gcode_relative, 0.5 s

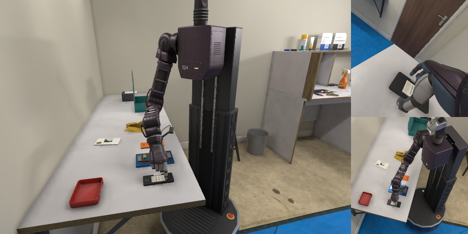R 384 63 788, -9 8 -99, 64 77 0, 41, tips 13 3 102, 13 76 102, 6 37 56, -9 35 49, -19 35 44. Base. Camera 858 509 1257, -73 -59 -34, -63 78 -1

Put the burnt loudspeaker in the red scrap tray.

G91 G1 X-65.1 Y-69.0 Z13.3 A0.6 B1.0 C-0.1 S31.3
M100 (thumb) 0.0 6.3 -4.3
M100 (index) 0.0 -5.1 -3.6
M100 (middle) 0.0 0.0 2.9
M100 (ring) 0.1 -1.0 5.0
M100 (little) 0.5 -0.3 4.0
